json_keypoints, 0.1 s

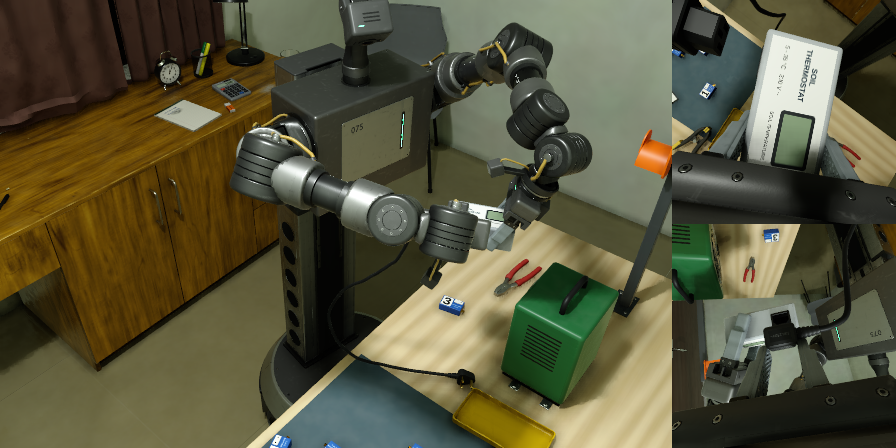R 540 -165 467, -47 68 -57, -82 -57 0, 32. L 538 -54 398, -35 -24 -91, -57 82 0, 70. Base. Camera 1116 -876 1187, -62 47 -63, 61 79 0
{"right": {"points": [596.3, -245.8, 535.0, 561.0, -149.9, 467.0, 518.3, -179.7, 467.1]}, "left": {"points": [579.7, -26.0, 507.1, 512.1, -17.5, 398.5, 563.2, -91.5, 398.2]}, "base": [0.0, 0.0, 0.000]}

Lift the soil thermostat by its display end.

{"right": {"points": [596.1, -245.7, 535.3, 547.8, -158.8, 467.3, 531.1, -170.5, 467.4]}, "left": {"points": [579.7, -25.4, 507.2, 514.8, -21.4, 398.8, 560.3, -87.0, 398.4]}, "base": [-0.2, 0.0, 0.000]}
